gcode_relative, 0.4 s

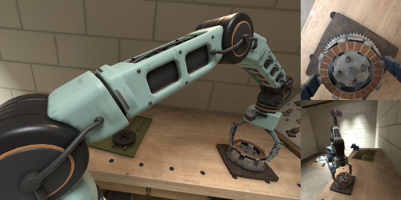R 640 -265 952, 0 0 -100, 23 97 0, 129. Base. Camera -5 -192 1320, 76 53 -36, 60 -80 8

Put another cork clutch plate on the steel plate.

G91 G1 X0.0 Y-0.1 Z-6.8 A0.0 B0.0 C0.0 S121.0
